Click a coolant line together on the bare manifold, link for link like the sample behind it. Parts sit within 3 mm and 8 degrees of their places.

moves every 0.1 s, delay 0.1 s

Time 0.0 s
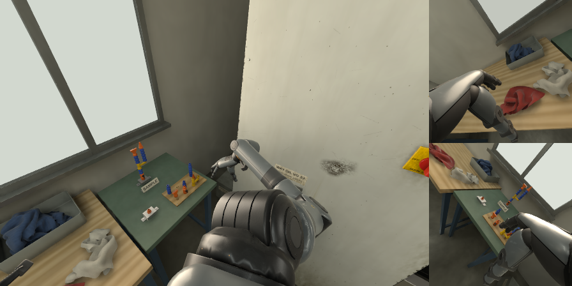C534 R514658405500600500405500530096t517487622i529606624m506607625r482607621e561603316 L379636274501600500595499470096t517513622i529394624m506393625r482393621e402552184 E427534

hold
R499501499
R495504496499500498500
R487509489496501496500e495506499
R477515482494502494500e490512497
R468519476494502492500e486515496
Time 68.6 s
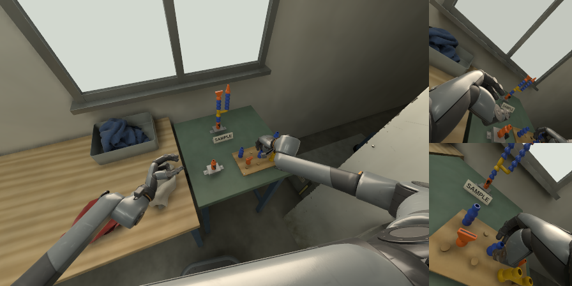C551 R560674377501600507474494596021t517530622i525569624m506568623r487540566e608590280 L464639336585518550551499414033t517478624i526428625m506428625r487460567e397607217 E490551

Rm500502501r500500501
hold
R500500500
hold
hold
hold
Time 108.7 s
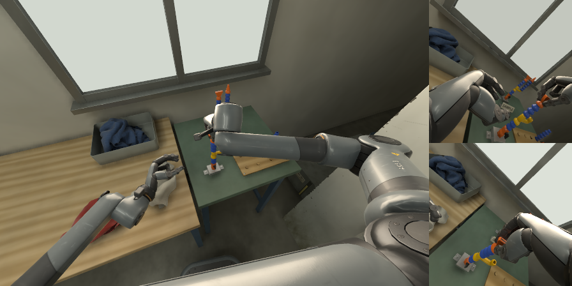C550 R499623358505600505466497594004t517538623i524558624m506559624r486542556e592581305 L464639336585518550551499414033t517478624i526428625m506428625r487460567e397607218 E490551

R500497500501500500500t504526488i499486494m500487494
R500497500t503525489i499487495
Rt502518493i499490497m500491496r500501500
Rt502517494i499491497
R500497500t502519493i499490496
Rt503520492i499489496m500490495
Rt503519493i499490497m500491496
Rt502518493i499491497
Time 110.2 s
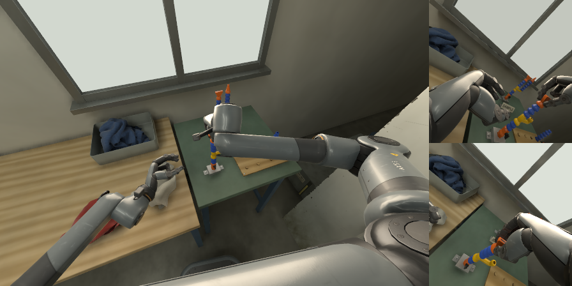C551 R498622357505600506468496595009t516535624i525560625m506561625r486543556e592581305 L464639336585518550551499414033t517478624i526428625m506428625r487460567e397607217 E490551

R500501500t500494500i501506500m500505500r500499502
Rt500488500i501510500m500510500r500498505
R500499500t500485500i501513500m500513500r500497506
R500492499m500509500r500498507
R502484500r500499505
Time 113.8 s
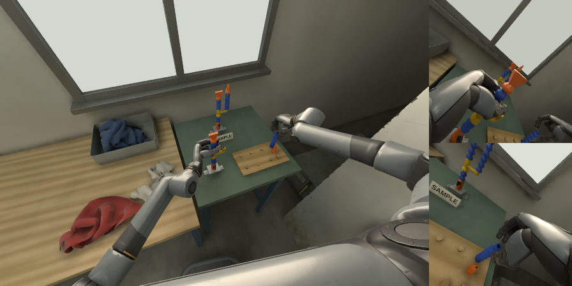C551 R579657394500600508475493596034t517522623i526572624m506572624r487540567e610576288 L503640358585518550551500414008t517465624i525441625m506440625r487460567e432624238 E490551

R500517500 L500500500t501487496i500505498m500505498r500500498
R500514500 Lt500499500i500501500m500501500r500500501
R500508500 Li500499500r500500501
Lt501496499i500503499m500502499r500500499
Lt502486494i499507497m500506497r500500497
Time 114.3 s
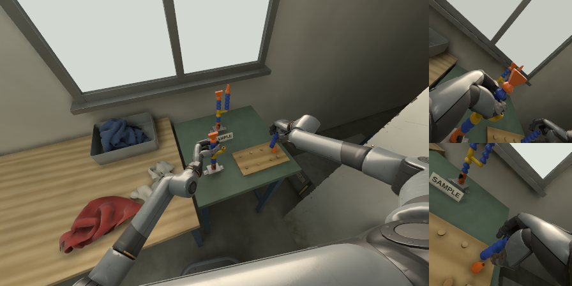C551 R579664394500600508475492596036t517521623i526573625m506573624r487540567e608580289 L503640358585518550551500414003t517462623i524442624m506443624r487460567e432624238 E490551

Lt502488495i500506498m500505497
Lt500493498m500503499r500500497
Li500506499r500500497
Lt501492497i499507498m500503499
Lt501492497m500502499r500500497
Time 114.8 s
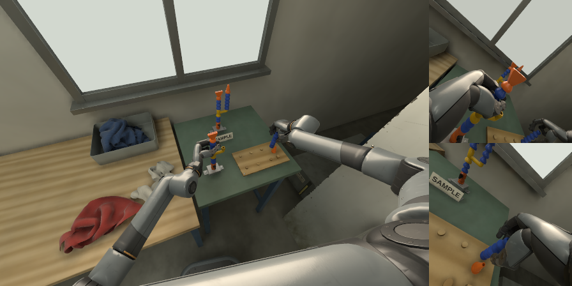C551 R579663394500600508475492596036t517521623i526573625m506573624r487540567e608580289 L503640358585518550551500414000t517457621i524444624m506448622r487460561e432624238 E490551

Rt500503500i500496500m500498500 Lt501496499i500504499m500500501r500500497
R500500499500500499500t500508500i499491500m500492500 Lt500499500i500502499m500498501
Rt500512500i499489499m500489500 Lt500499500i500502500r500499497
Ri499494499m500490500 Lt500501500i500502500m500498501
R500499499t500503500i500496500m500496500 Li500501500m500498501r500498499
Rt501508498i500495499m500497499r500500499 Lt500502501m500498501r500499502
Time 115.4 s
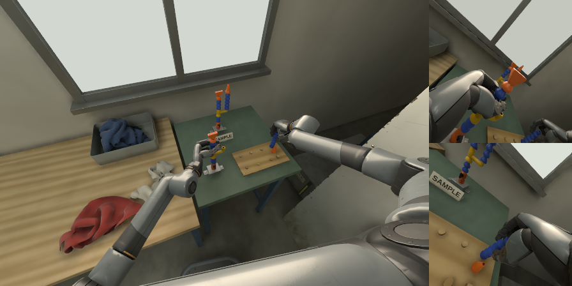C551 R579663394501600508475493596018t517529624i525564624m506564625r487540567e609580288 L503640358585518550551500414000t517460622i524443624m506446623r487459557e432624238 E490551

R500500500t503528489i499485495m500488494r500500497 Lm500498501r500500503
Rt506542478i498478491m500481490 L499500499i500501500r500501504
Rt505537482i498481492m500483491r500500497 L497500498
Rt505534484i498480492m500482492r500500497 L496500498i500500501m500499500r500501503
R500498500t505531486i498481493m500483492r500500497 L496500498i500501500
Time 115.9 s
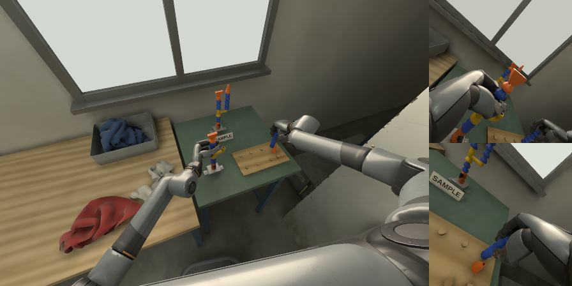C551 R579663393501600508475493596014t516532623i525562624m506563624r487540564e608580288 L502640358585518550551500414003t517462623i524443625m506444624r487459562e431624237 E490551

R500491500t505527489i499484495m500485494r500500497
R499483499t504523491i499486495m500487495r500500497 L499500499t500500499i500501499r500500501
R496473498t503520493i499487496m500489496 Lr500500501
R491466495t503517494i499489496m500491496r500501497
R481465491t502515496i499491497m500492497e510481495 Lt500498500
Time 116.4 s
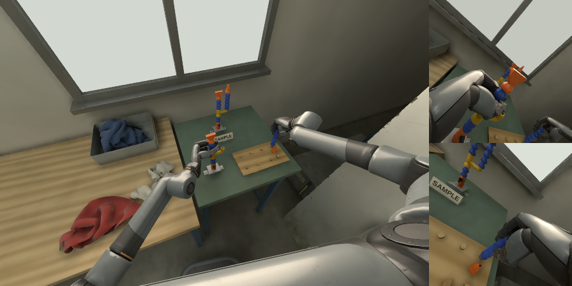C551 R578654393501600508475492597015t516531623i525562625m506563625r487541559e612574287 L501640358585518550551500414003t517463623i524443624m506443624r487459564e430624237 E490551

R472470487t502513496e508485495 Lt501495499i500502499m500502499
R464476484t502516495i499490497r500501499 Lt501491498i500504499m500504499r500500498
R458481481t503518494 Lt501491497i500505498m500504498r500500497
R456483480t503520493i499489496m500491496r500501499 Lt500494498i500504499m500502499
R455484480t503521493i499488496m500490496 Lt500498499i500502499r500500497
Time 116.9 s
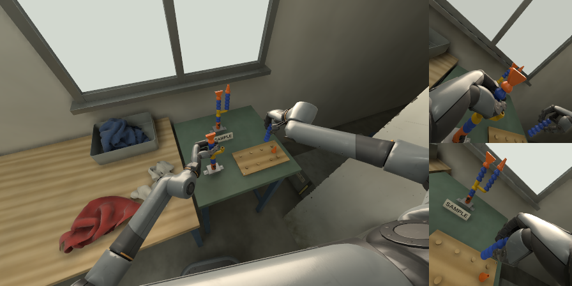C551 R558639383501600508475493597015t517530623i525562625m506562624r487542557e614571285 L501639358585518550551500414000t517458622i524444624m506447623r487459561e430624237 E490551

R455483480t503522493 Lt500500501i500501500m500498501r500500497
R455482480499500501500t503523492i499487496m500489495 Lr500499498
R456483481e492505510 Lt500499500i500502500
R456484480t503522492e489506513 Li500502500
R456483480t503521493i499488496m500490496e487509514 Lt500499500i500501500r500500501
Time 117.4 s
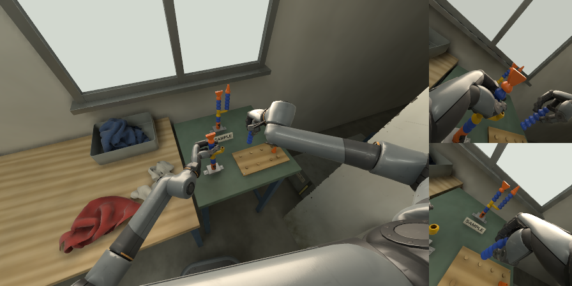C551 R536631374501600507475493597015t516531623i525562625m506562624r486543556e610574289 L501639358585518550551500414000t517461623i524443624m506445623r487459559e430624237 E490551

R456483480e484511515 Lm500499501r500500502
R457484481t503520493i499489496m500491496e483510516 Lt500501500r500500503
R460485483
R470489486499499500500t503519494 Lm500499500r500501503
R480492491
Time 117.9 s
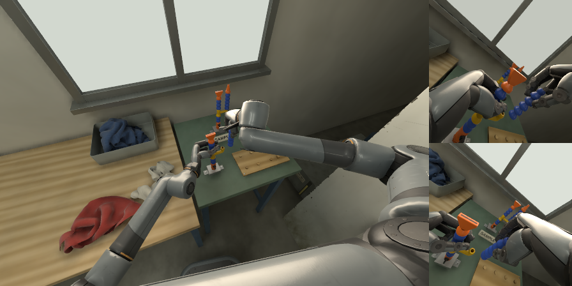C551 R513623363500600507475493597015t516530623i525562625m506562624r486543556e601579298 L501639358585518550551500414003t517462623i524443625m506444624r487459562e430624237 E490551

R491496495
Lr500500501
R500500500
Lr500500501
hold
hold
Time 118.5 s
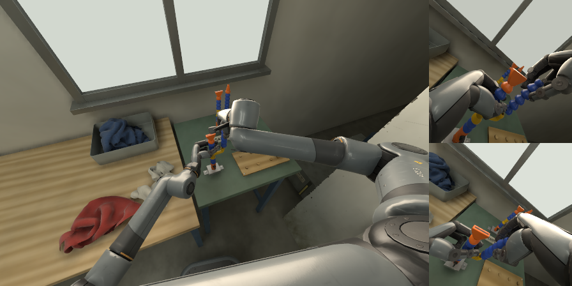C551 R510621362500600506474494596015t517530623i525562625m506562624r486543556e600580299 L501639358585518550551500414003t517462623i524443625m506444624r487460564e430624237 E490551

hold
R497504498501500499500
R494508496501500498500
R495510497500500498500
R498510499
R501510500
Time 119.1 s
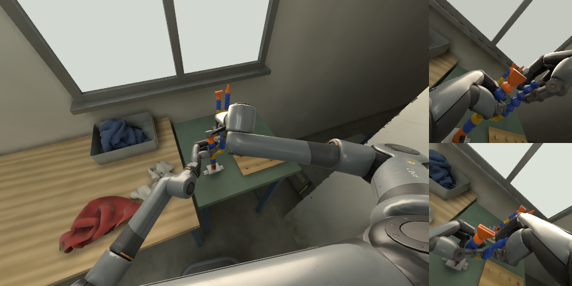C551 R508625361503600507474494596015t517530623i525562625m506562624r486543556e598582299 L501639358585518550551500414003t517462623i524443625m506444624r487460564e430624237 E490551

R502510500499500500500 L499500499
R501510500 L498500499
R501512499498501500500t503521493 L497500499
R502516499 Li500501500
R502518500497500499500t504524492i499488496m500490496 L496501500
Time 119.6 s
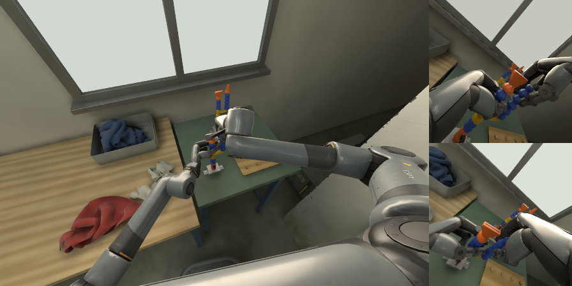C550 R508628362502600507475494597015t516531623i525562624m506562623r486543556e597584299 L501639358585518550551500414005t517464624i525442625m506443624r487460564e430624238 E490551

R502517500t503526490i499486495m500488495 L496501501
R501515499t504528489i499485495m500487495
R501515499t504529488
Rt504530488m500486495 L496501501
R500514499t504529488
R500510499499500499500 L498501502
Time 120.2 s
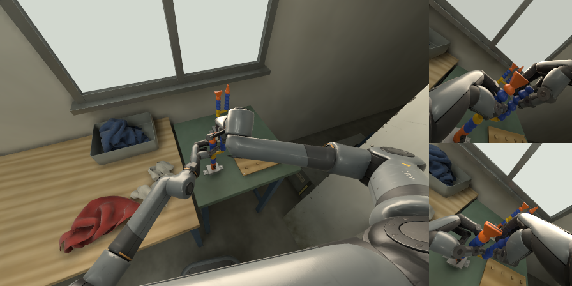C550 R508628362502600506474495597014t516531623i525561624m506562624r486543556e597584299 L500639358585517550551500414007t517464624i525441625m506442625r487460564e429624238 E490551

R499504499t504527489m500487495 L499501502
R499499500500500500500t503526490i499486495 L500501502
R498495500t503524491m500488495 L501501501
Rt503523492i499487496m500489496
R499496499t503522493i499488496 Lt501498500
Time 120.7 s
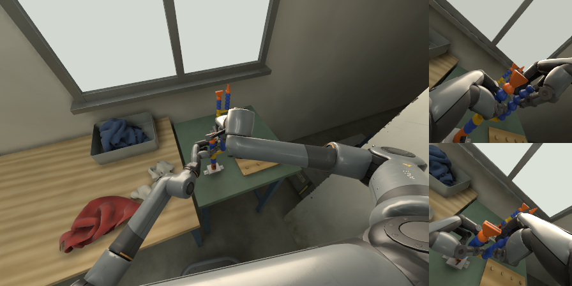C551 R508627361503600506474495597015t517531623i525562625m506562624r486543556e597583298 L501639357585518550551500414005t517463623i524442625m506443624r487460564e430624237 E490551

Rt502520493i499489496m500490496
R501497500501500500500t502519494m500491497 L501499500
R501497500t502517495i499491497m500492497 L501499500
Rt502516495m500493497
Rt501516495i499492497
R499497499t501515495
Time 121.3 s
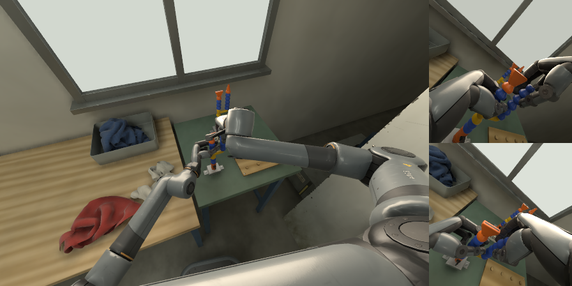C551 R508627361503600507474494597015t517530623i525562625m506562624r486543556e598584298 L501639357585518550551500414004t517463624i524442625m506443624r487460564e430624237 E490551

Rt501516495
Rt502517494i499491497
Rt502520493i499490497m500491496 L500500499
Rt502521493i499489497
Rt502522493m500490496 L500500498
Rt502521493i499489496
Lt500499499
Rt501518494i499490497m500492497
Rt501517495i499491497
R501498500t501509498i500496499m500496499 Lt499500500
R501500500t500501500i500499500m500499500e501497501
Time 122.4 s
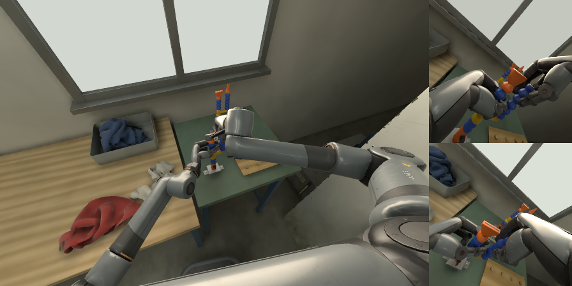C551 R508627361503600507474494596016t517530624i525562625m506562625r486543556e597584298 L501639357585518550551500414003t517462623i524442625m506443624r487460564e430624237 E490551

Rt500499500i500501500m500501500e501497501
Rt500499500i500502500m500502500
Rt500499499i500503499m500503499
Rt500498500i500503500m500503500
Rt500493499i501509500m500508500r500499504
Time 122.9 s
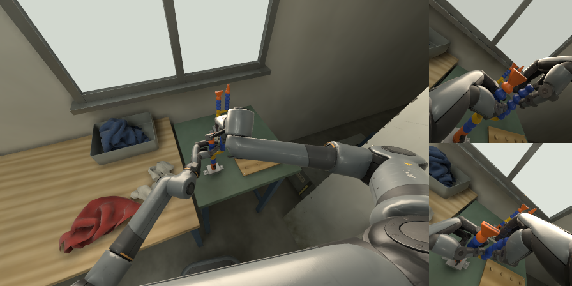C551 R508627361503600507474494596021t517527624i525564625m506564624r486543556e597583299 L501639357585518550551500414004t517463623i524442625m506443624r487460564e430624237 E490551

Rt500489499i501510500m500510500r500498506
R500496499t500493500r500498508
R500489499t500497500
R505486502r500500504
R515491505
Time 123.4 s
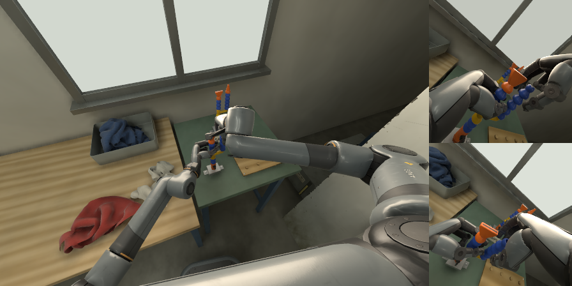C551 R508624361503600507474494596040t517518623i526574625m506575624r487540565e598581299 L501639357585518550551500414004t517463623i524442625m506443624r487460564e430624237 E490551

R526503508r500500502
R535517511
R541526513500500501500
R543528514e520491480
R542528513e517490483
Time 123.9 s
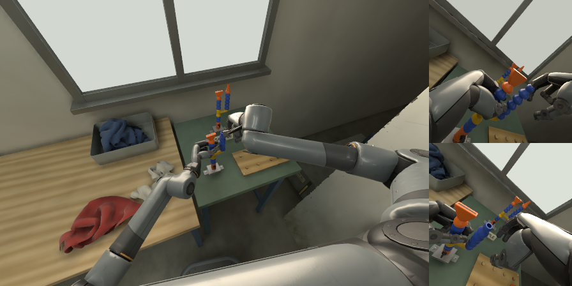C551 R528632367502600507474494596040t517518623i526575625m506575624r487540567e608577290 L501639357585518550551500414004t517463623i524442625m506443624r487460564e430624237 E490551

R541528513
R542528513
R542528514
R542528514
R542527513
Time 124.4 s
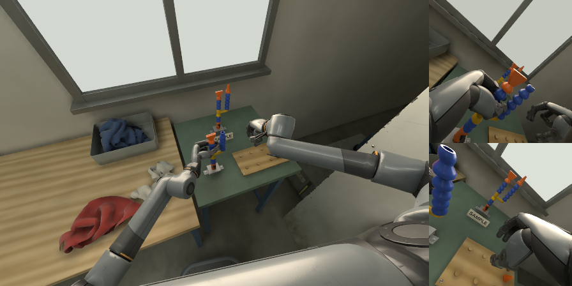C551 R551648375502600507474494596040t517518623i526575625m506575624r487540567e614575283 L501639357585518550551500414004t517463623i524442625m506443624r487460564e430624237 E490551

R542527513501501501500
R541528513
R540527513
R539526513
R533522511e496502505
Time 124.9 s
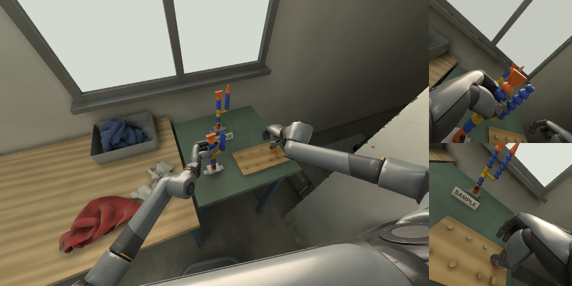C551 R573662382501600508475493597040t517518623i526575625m506575624r487540567e614578282 L501639357585518550551500414004t517463623i524442625m506443624r487460564e430624237 E490551

R523515508
R513508504
R505503501
hold
hold
